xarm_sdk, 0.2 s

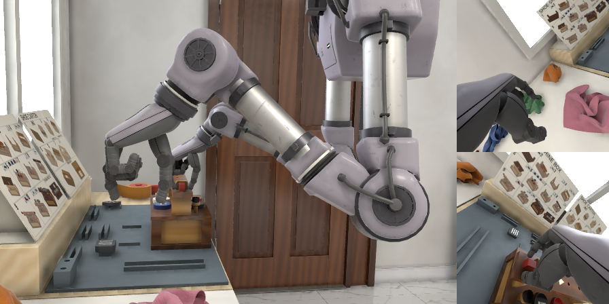R 428 -288 196, 5 -10 -99, 100 3 5, 18, tips 16 23 124, 22 66 126, 5 44 69, -12 42 61, -27 38 56. L 380 300 294, 0 0 -100, -100 0 0, 38, tips 15 -10 124, 24 -82 125, 5 -44 74, -11 -40 66, -27 -38 59. Base. Camera 182 959 438, 9 -99 -12, -100 -10 2
right.set_servo_cartesian([428.0, -288.5, 196.2, 177.2, 6.0, 91.6])
right.set_gripper_position(156)
right.move_thumb(15.7, 22.6, 124.1)
right.move_index(22.2, 66.0, 125.5)
right.move_middle(5.0, 44.4, 68.8)
right.move_ring(-11.6, 41.7, 60.6)
right.move_little(-27.1, 37.7, 56.0)
left.set_servo_cartesian([379.7, 300.3, 293.7, -179.8, 0.1, -90.1])
left.set_gripper_position(335)
left.move_thumb(14.8, -10.2, 124.0)
left.move_index(23.7, -82.4, 125.5)
left.move_middle(5.0, -43.7, 74.2)
left.move_ring(-11.3, -39.9, 65.9)
left.move_little(-27.1, -37.7, 59.5)
base.move(0.0, 0.0, 0.0)

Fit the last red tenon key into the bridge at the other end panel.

right.set_servo_cartesian([432.0, -287.6, 211.2, 177.6, 5.7, 92.1])
right.set_gripper_position(154)
right.move_thumb(14.7, 23.6, 124.1)
right.move_index(22.5, 66.2, 125.6)
right.move_middle(5.0, 44.1, 73.1)
right.move_ring(-11.6, 40.7, 65.6)
right.move_little(-27.1, 37.7, 59.0)
left.set_servo_cartesian([379.8, 300.3, 293.8, -179.8, 0.1, -90.1])
left.set_gripper_position(337)
left.move_thumb(14.2, -9.9, 124.0)
left.move_index(24.1, -82.0, 125.3)
left.move_middle(5.0, -43.7, 74.3)
left.move_ring(-11.5, -40.3, 65.1)
left.move_little(-27.1, -37.9, 59.3)
base.move(0.0, -0.1, 0.0)
